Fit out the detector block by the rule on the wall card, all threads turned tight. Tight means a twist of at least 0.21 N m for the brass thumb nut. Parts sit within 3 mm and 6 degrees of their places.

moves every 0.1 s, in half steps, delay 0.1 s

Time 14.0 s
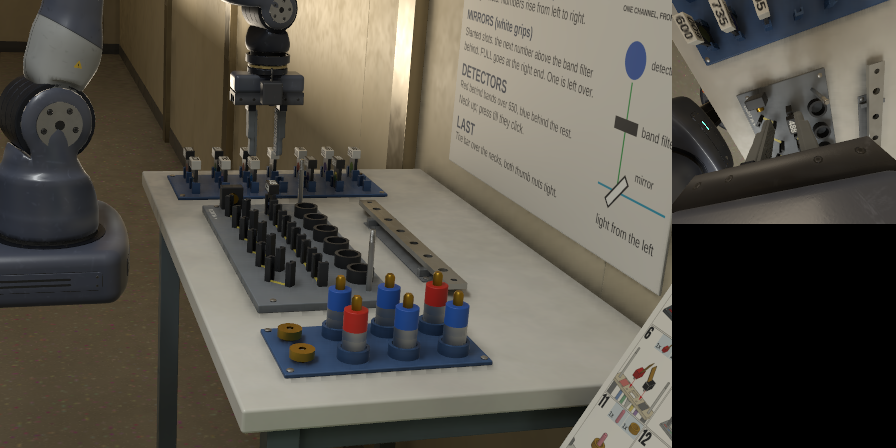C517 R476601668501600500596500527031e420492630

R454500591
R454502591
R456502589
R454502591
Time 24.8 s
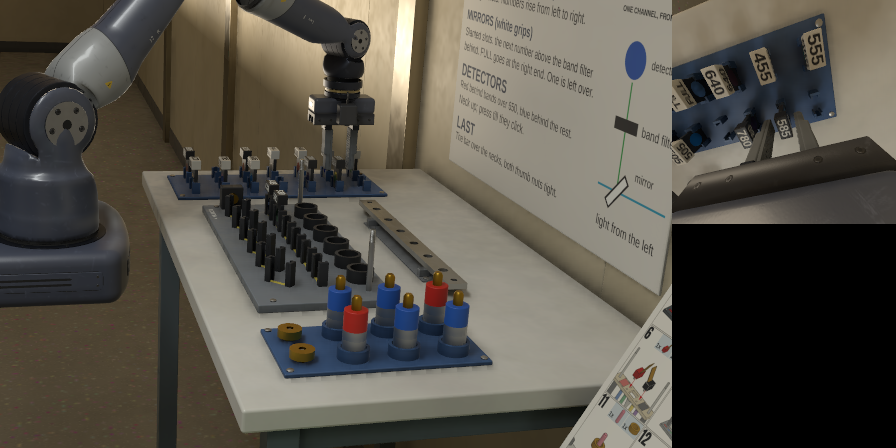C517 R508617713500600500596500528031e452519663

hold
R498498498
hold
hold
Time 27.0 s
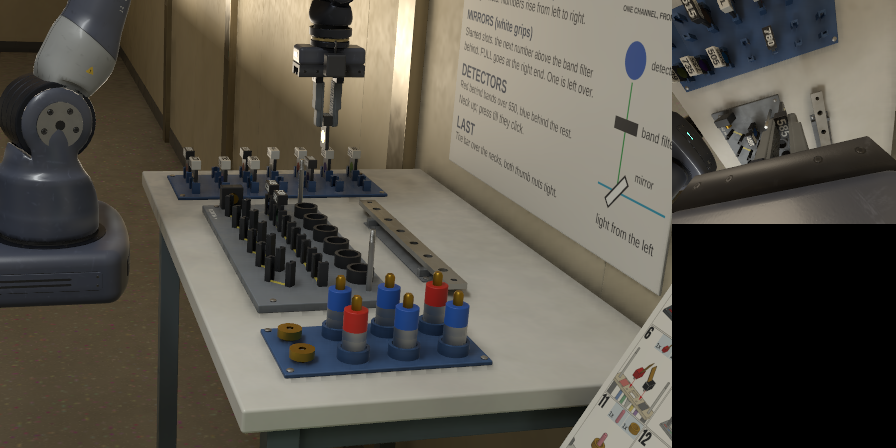C517 R500591679500600501596500528015e436499640

R475498389
R475498389498502500500
R476500391
R478500392
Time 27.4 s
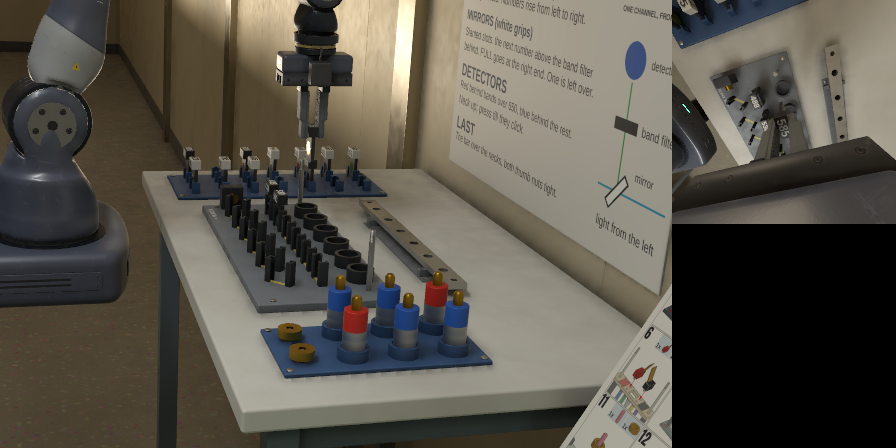C517 R495591655500600501596500528015e426493628

R478510392
R478524396
R484544426
R491560456
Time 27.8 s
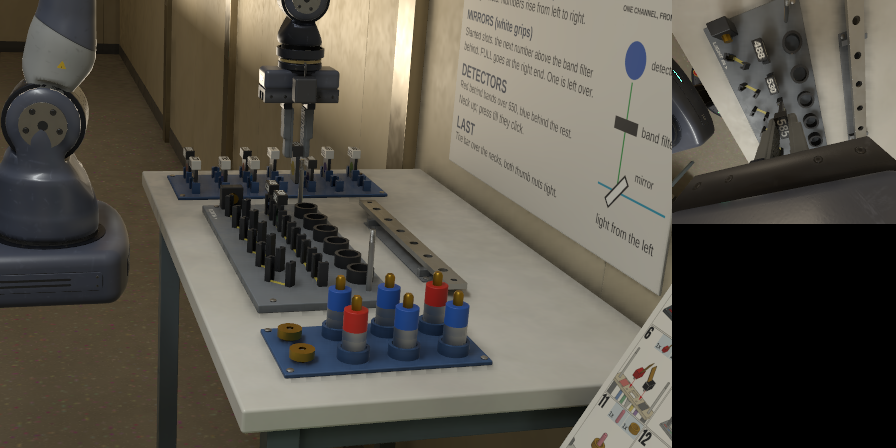C517 R490595633500600501596500528015e420491621

R498552482
R500534494
R500516498
hold
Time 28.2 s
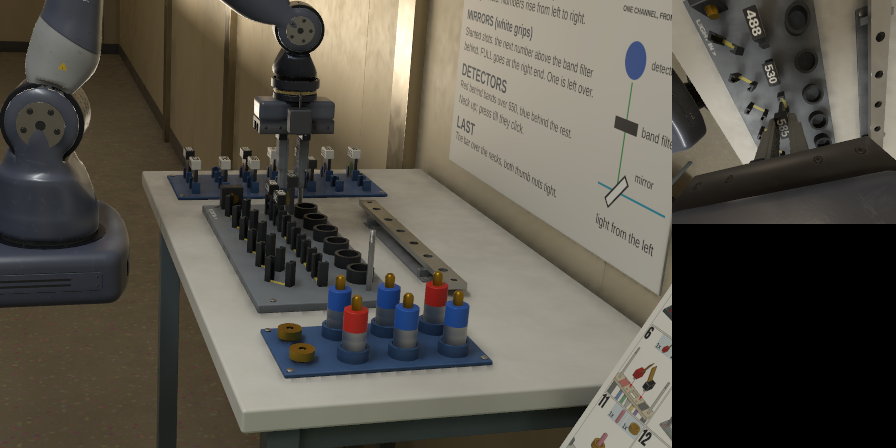C517 R489605629500600500596500528015e424492621

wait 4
R500500502
hold
hold
hold
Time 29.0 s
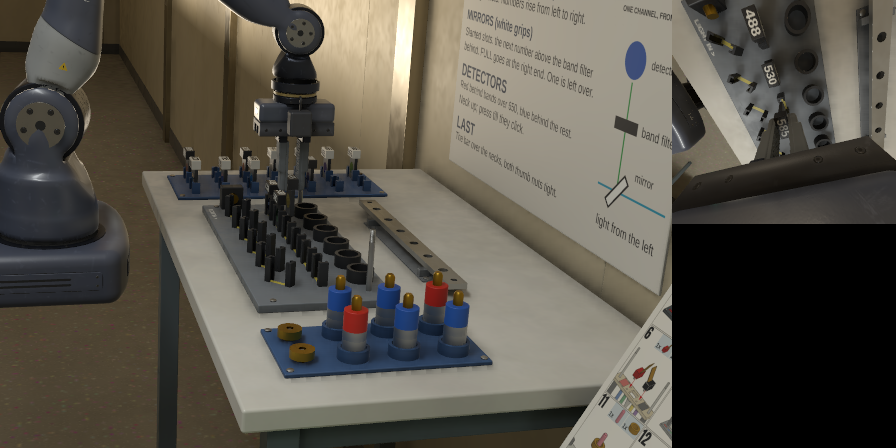C517 R489605629500600500596500528015e425492621

R500504500
R498508500
R498516500
R500522500
R500530500
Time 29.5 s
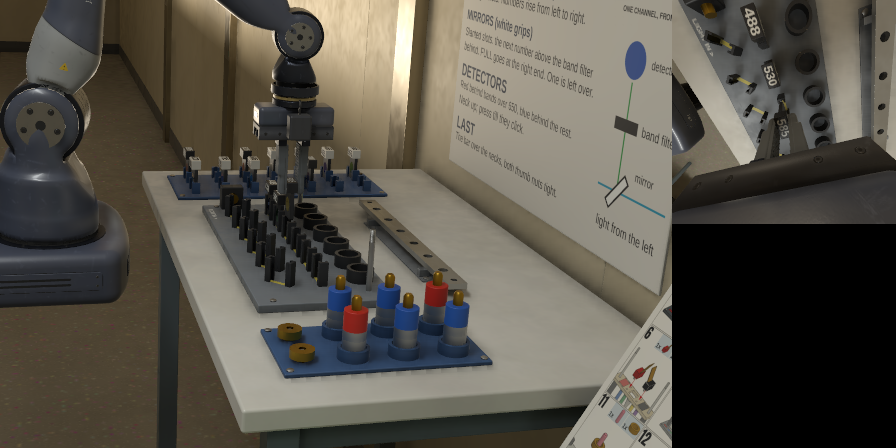C517 R489607630500600500596500528015e426493621

R498536500
R498532500
R498522500
R498510500
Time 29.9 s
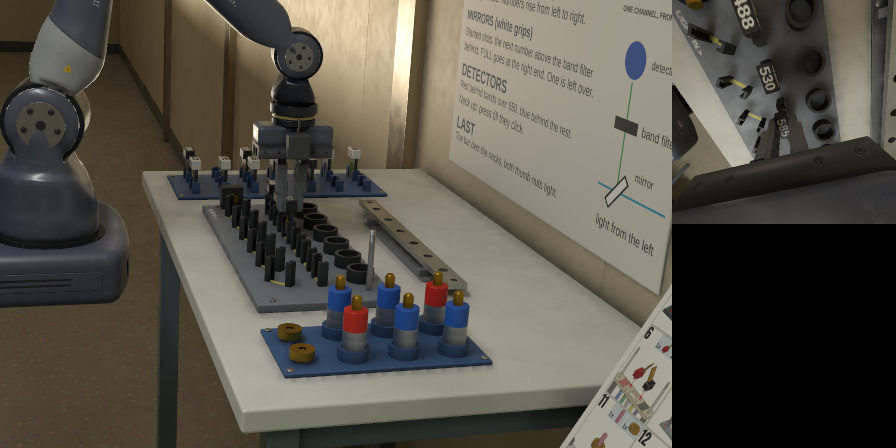C517 R489614630500600500596500527015e431494622

hold
hold
R498502500500500500516
hold
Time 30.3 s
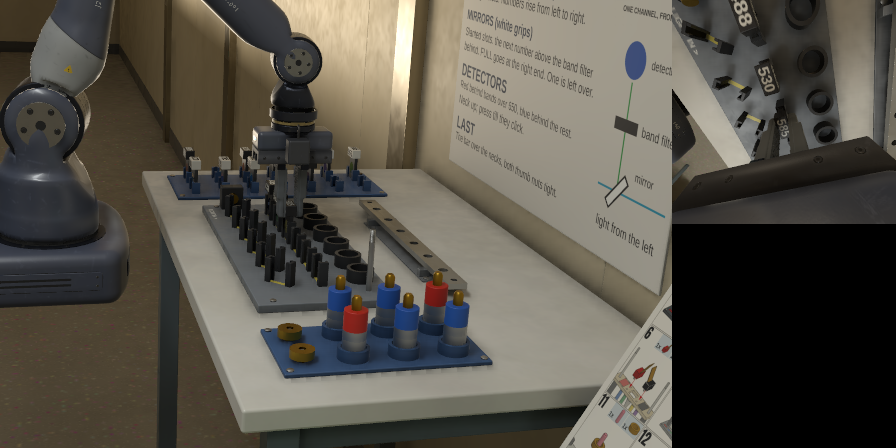C517 R489615629500600500596500527015e432495622

R500500500
hold
hold
hold
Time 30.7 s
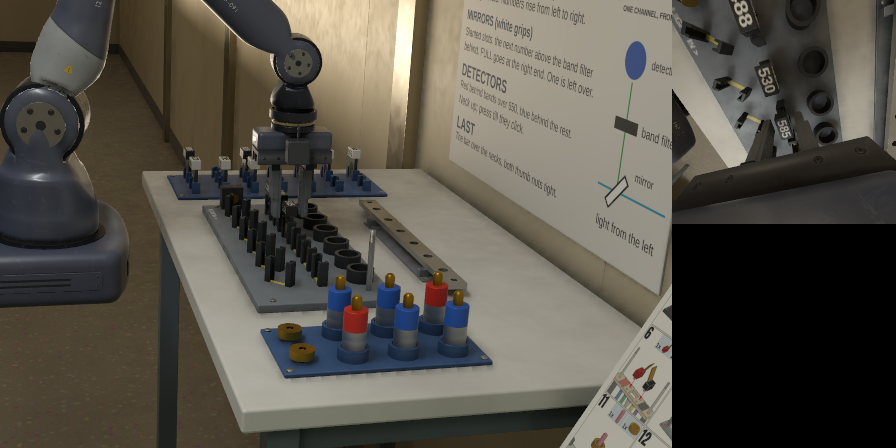C517 R489615630500600500596500528031e433495622

R500478498
R498454502
R493434522
R487430546
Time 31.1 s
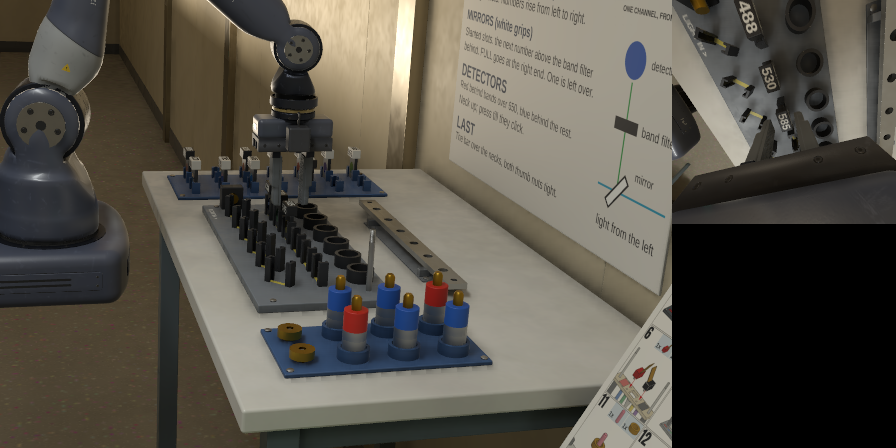C517 R489609630500600500596500527031e429494622

R480454574
R474482595
R472498603
R472500603
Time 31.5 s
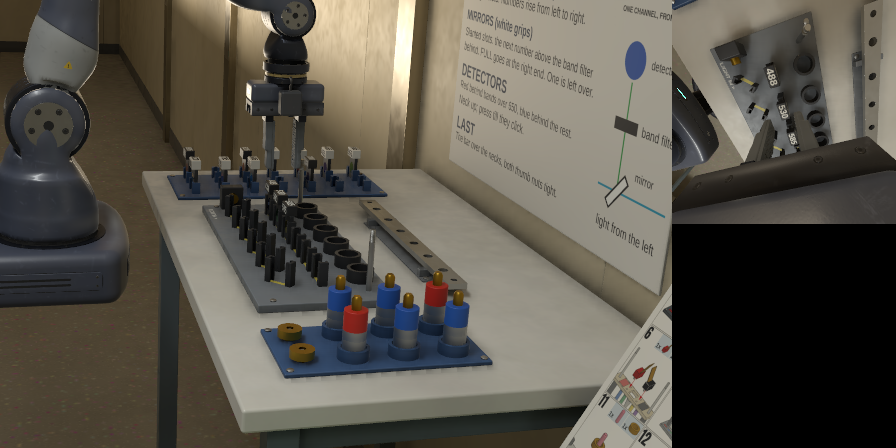C517 R484601648500600499596500528031e421492624

R472502603
R472500605
R470500607
R470502605
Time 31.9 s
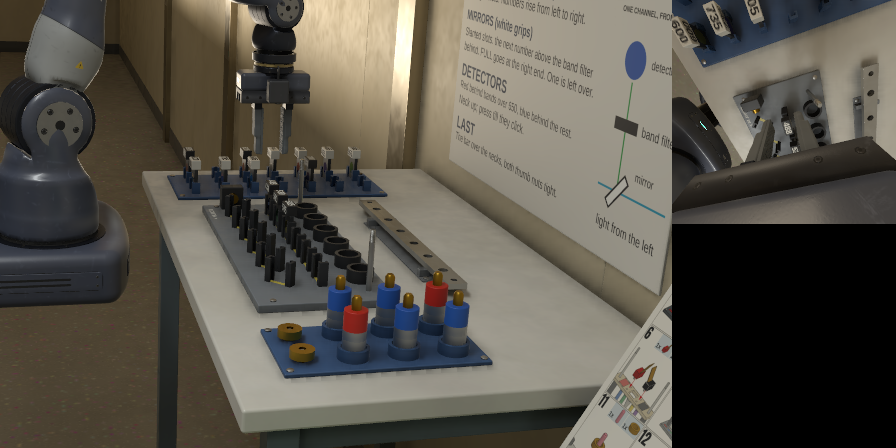C517 R479601670500600499596500528031e422493631

R472502605
R472500605504498500500
R472500605
R472500603
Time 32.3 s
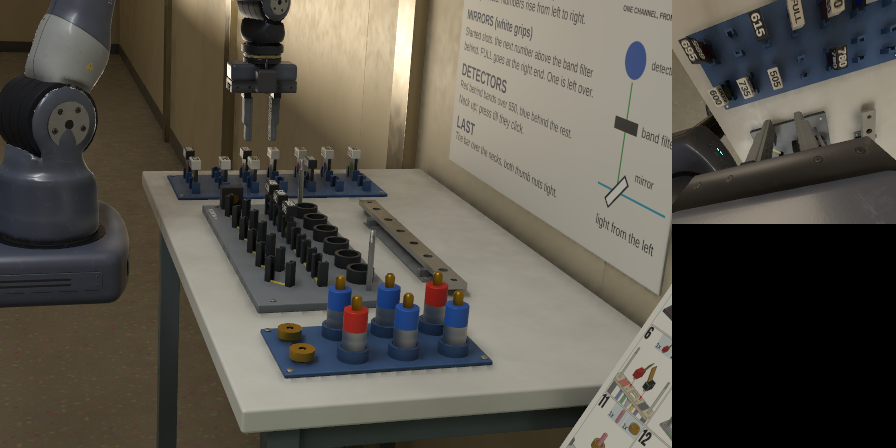C517 R472601693501600500596500528031e424495640

R472502601
R474506597
R480524578
R485540554
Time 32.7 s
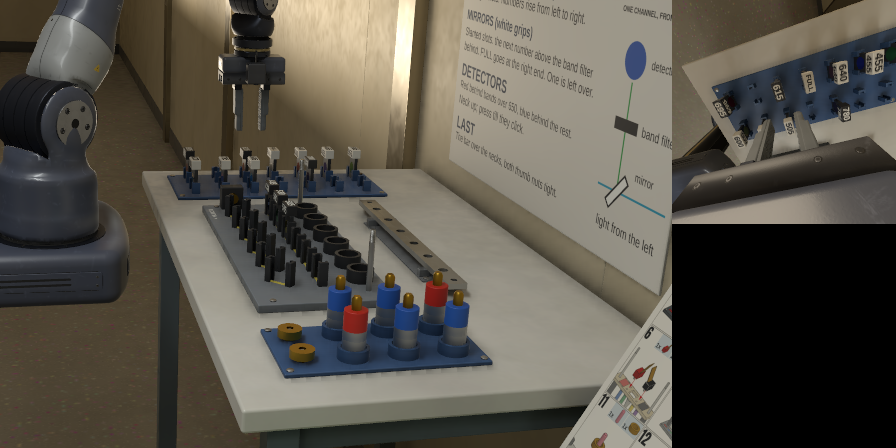C517 R467602715501600500596500528031e426500653

R491538528
R496528508
R500514498
hold
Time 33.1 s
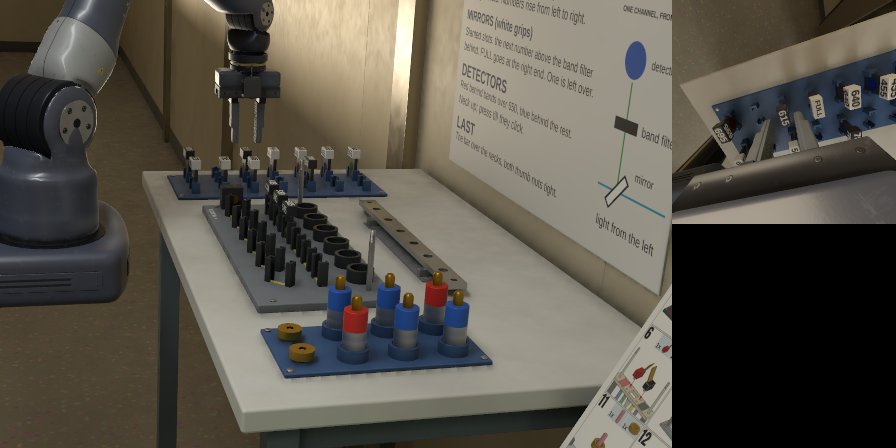C517 R465609720500600500596500528031e428504660

R500498498
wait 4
R500498496
hold
hold
hold
